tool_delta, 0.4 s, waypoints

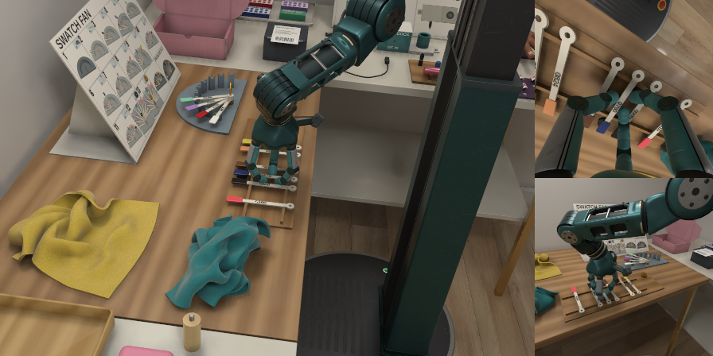R 57 744 1003, 0 100 0, -12 0 -99, 19, tips 0 -18 152, 16 9 152, -15 9 152. Base. Camera 766, 4 60 80, 100 -7 0

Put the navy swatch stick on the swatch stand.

R500500499500500499488t500505498i494496497m506496497 B500500501
